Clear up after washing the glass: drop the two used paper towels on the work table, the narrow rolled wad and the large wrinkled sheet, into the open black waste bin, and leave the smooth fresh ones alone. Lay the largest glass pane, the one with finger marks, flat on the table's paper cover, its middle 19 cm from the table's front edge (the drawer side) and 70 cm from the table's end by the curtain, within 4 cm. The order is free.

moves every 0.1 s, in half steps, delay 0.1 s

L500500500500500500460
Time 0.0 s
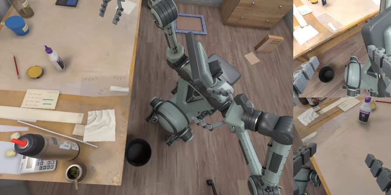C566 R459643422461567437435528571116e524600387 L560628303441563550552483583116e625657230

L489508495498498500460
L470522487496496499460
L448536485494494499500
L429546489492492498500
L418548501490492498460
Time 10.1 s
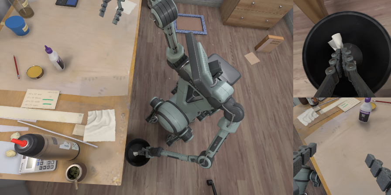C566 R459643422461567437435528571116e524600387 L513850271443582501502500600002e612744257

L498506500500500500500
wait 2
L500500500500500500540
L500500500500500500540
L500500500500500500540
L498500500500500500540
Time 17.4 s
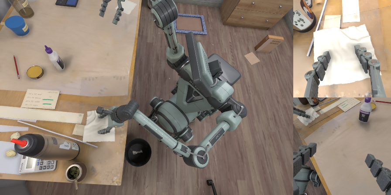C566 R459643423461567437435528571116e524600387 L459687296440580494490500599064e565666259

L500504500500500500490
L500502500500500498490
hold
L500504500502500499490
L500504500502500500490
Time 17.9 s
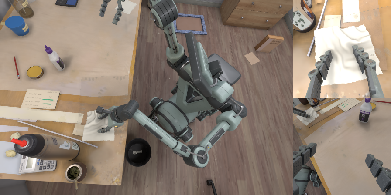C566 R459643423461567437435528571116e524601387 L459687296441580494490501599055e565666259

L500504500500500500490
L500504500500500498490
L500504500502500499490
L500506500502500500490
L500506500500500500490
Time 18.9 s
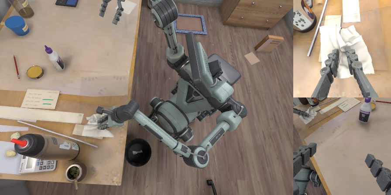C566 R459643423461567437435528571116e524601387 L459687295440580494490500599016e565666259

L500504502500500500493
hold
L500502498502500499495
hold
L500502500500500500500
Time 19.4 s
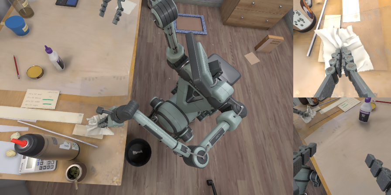C566 R459643423461567437435528571116e524601387 L459687296441580494490500600002e565666259

hold
L500498500
L502478500
L506452501
L520428503
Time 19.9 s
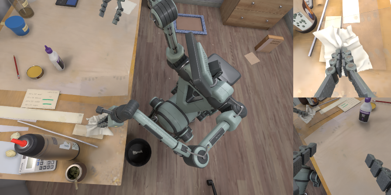C566 R459644422461567437435528571116e524601387 L459684296441580494490500600002e565665259

L532418504
L532428504
L524448504
L512474501
hold
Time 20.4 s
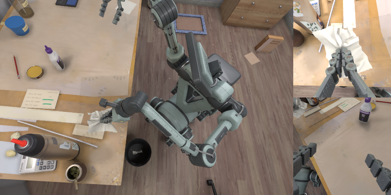C566 R459643423461567437435528571116e524601387 L466667297440580494490500599002e567655259

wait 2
L500500500
L504498499
L528494496
L555490493
L583486487500500498500
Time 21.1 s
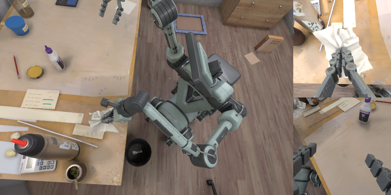C566 R459644423461567437435529571116e524601387 L468666296440580494490500599002e569654258

L599486483501500496500
L606486480
L607490477501500496500
L607498475501500494500
L606504472
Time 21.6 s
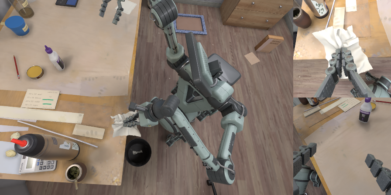C566 R459643423461567437435529571116e524601387 L495662291441580494490500599002e585655244

L604514470501500494500
L601526467
L591544465501502494500
L581562462
L564578464499502496500
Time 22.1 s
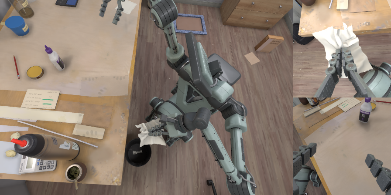C566 R459643423461567437435529571116e524601387 L522668282443582495490500600002e607662232

L549590469499502496500
L531600473501504494500
L518604476
L507606479500502498500
L500608484499502498500
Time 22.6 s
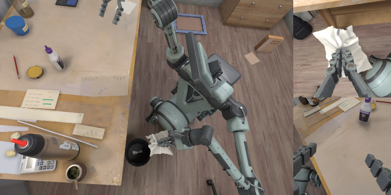C566 R459643422461567437435529571116e524601387 L534696273445584497493499600002e629682227

L495608486
L490606489500502500500
L485606492500504500500
L483606494
L483608494500502500500
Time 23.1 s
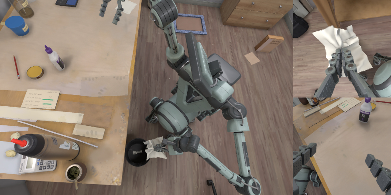C566 R459643423461567437435528571116e524601387 L532723270446584498495500600002e634694228

L481606495e504542509
L478606497500502500500e498540510
L478604499500502502500e495544513
L477606501500502502500
L477606501
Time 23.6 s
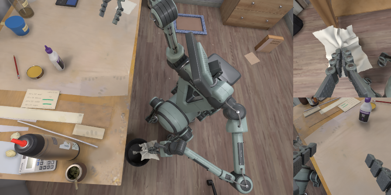C566 R459643423461567437435528571116e524600387 L526753269446584499497500600002e635707231

L475606500
L477604501500502502500
L477606503e483544520
L477606503e480544522
L479606503500500502500e480544524
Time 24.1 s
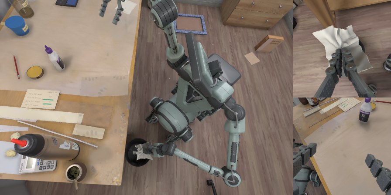C566 R459643423461567437435528571116e524600387 L520782270445584500499500600002e631720236

L481606504
L481606504500502502500
L483606504
L483606502500500502500
L485606503e472542538
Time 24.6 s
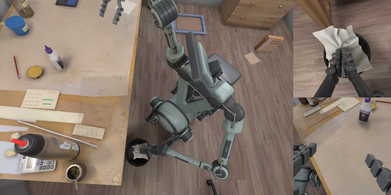C566 R459643423461567437435528571116e524600387 L515812271445583501501500600002e625733244

L487606503500500502500e470540540
L489604502e469540542
L494596501500500502500e469536542
L494582501e470530540
L496568499e471524536
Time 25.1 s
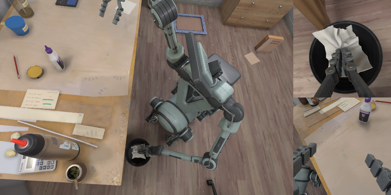C566 R459643422461567437435528571116e524600387 L512841273443582501502500600002e617744256

L497552497e474518529
L499528498e486510515
Le497504505
hold
hold
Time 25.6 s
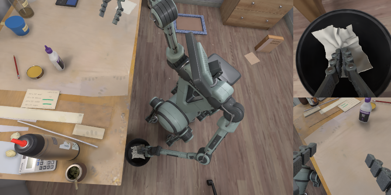C566 R459643422461567437435528571116e524600387 L512853273443582501501500600002e612748262

hold
L500500500500500500540
L500500500500500500540
L500500500500500500540
L500500500500500500540
L500500500500500500540
L500500500500500500540
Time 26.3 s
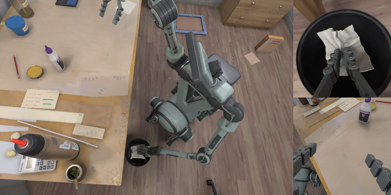C566 R459643423461567437435528571116e524600387 L512853272443582501501500600015e612748262

L500500500500500500540
hold
hold
hold
hold
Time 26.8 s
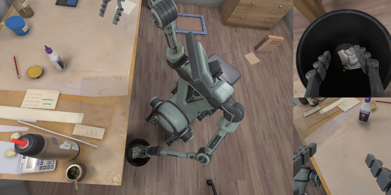C566 R459643423461567437435528571116e524600387 L512853273443582501501500600061e612748262

hold
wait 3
R492520484506496499460 L504478499
R482542463510492500460 L510452500
R477556441514484501460 L516432500e542476461
R478560429518476502500 L520418501e546468456
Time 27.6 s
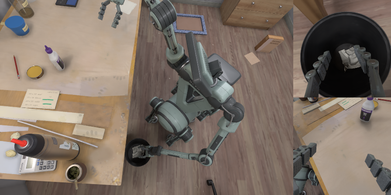C566 R457648419463570439433526570116e523602383 L513847272443582501501500600061e616747259

R484554424518470502460 L523410499e545464458
R489542427516468504460 L522410501e544464461
R496532431513466505460 L522408501e540462462
R500526434511464505460 L522410501e538460464
R501518436509466504500 L523410499e534460469
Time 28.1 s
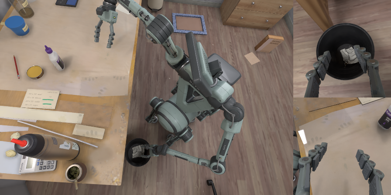C566 R453661399477578442415514551074e520606369 L519823272443582500501500600061e628738248

R501514438509466506500 L521414499e529462472
R505510437509464506500 L516434500e522470479
R507508438507464506500 L510454500e513480487
R508508440507466506500 L506476501e506488493
R508506442509468506500e521498482
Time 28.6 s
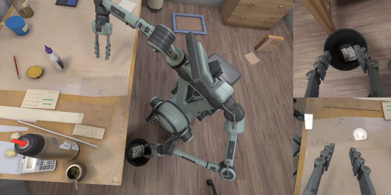C566 R453665381493582444402505521040e522609360 L524803272443582500501500600061e635729242

R507504452507474506500e528488496
R508500467505482505500e521492499
R504500483501490502500
hold
hold
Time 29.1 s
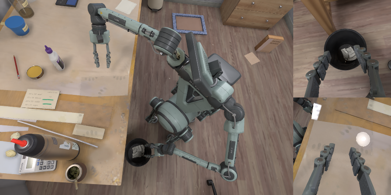C566 R455666370501585448400500500040e527608357 L525803272443582501501500600061e635729241

hold
R501518488
R500536473500500502500
R499550461
R500558457
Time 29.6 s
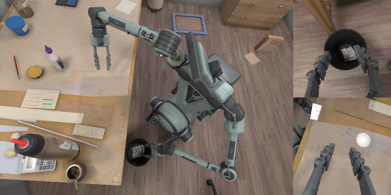C566 R455670367500585447400500499040e527609355 L525803272443582501501500600061e635729241

R500558457
R501552461
R502540474
R501530486
R499524494
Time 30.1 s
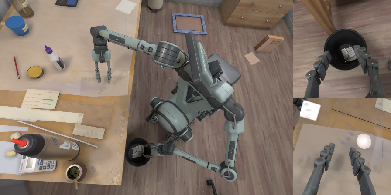C566 R455685357500585447400500499040e527614347 L525803272443582501501500600061e635729241

R499522496
R500522498
R500520500
R500512502
hold
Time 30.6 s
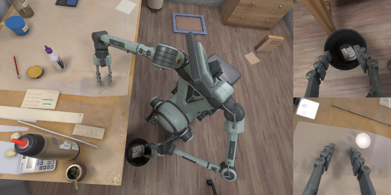C566 R455690356500585447400499499040e526616346 L525802272443582501501500600061e635729241

hold
hold
R497512520502502500500
R495512538502504500500
R494514550502504499500
R495514552502504499500
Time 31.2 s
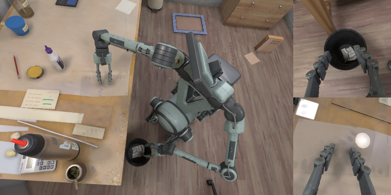C566 R455690359499584446400499501040e524615348 L525803272443582501501500600061e635729241

R495514552502506499500
R495514554
R493516562504506499500
R493516570504508499500
R493516579504508499500
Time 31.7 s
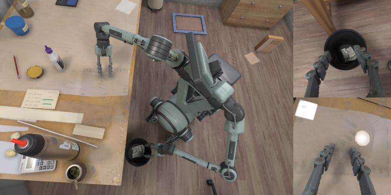C566 R454690373497584446400499504040e519613355 L525803272443582501501500600061e635729241

R492514584502508499500
R491514588502508499500
R491514588502508499500
R491514586504508499500
R493514589504510499500
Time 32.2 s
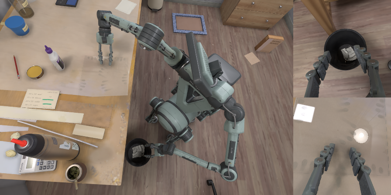C566 R452690394494584446401500510040e511612368 L525803272443582501501500600061e635729241

R493514589504510499500
R491514588502508499500
R491514588502508499500
R491514588504510499500
R493514589504510499500
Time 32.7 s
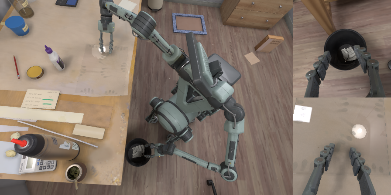C566 R450690416491584447401500517040e504613384 L525803272443582501501500600061e635729241

R491514586504510499500
R494514575502508499500
R495514556502506500500
R497514536
hold
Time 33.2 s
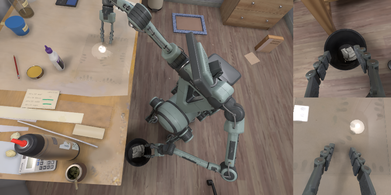C566 R449690435488584447403500523040e500616398 L525803272443582501501500600061e635729241

R498514508504502499500
hold
R499512506
R498496508
R500476510502502500540
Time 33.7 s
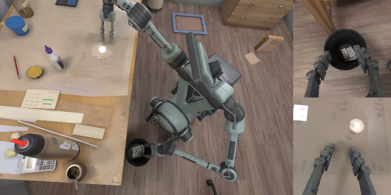C566 R449690437488585448403500524040e500616399 L525803272443582501501500600061e635729241

R503452513500500500540
R507434520498500501540
R507424532493500502540
R509416539491500502540
R511414540492500500539
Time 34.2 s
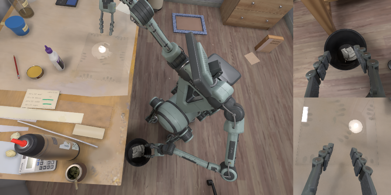C566 R450677442487583447403500524051e503613404 L525803272443582501501500600061e635729241

R509416537494500501500
R507434531493500502500
R505456522
R502478511
hold
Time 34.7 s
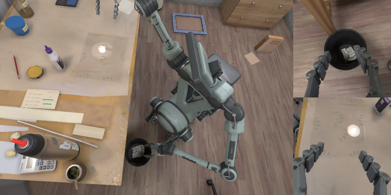C566 R452657451486580442403500524089e508612416 L525803272443582501501500600061e635729241

hold
hold
hold
hold
hold
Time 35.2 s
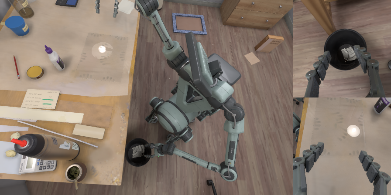C566 R452656451486580442403500524089e508612416 L525803272443582501501500600061e635729241

hold
hold
hold
hold
hold
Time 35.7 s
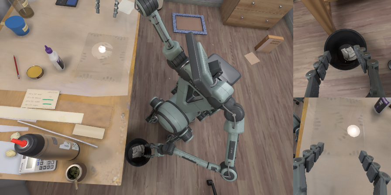C566 R452656451486580442403500524089e508612416 L525803272443582501501500600061e635729241

done
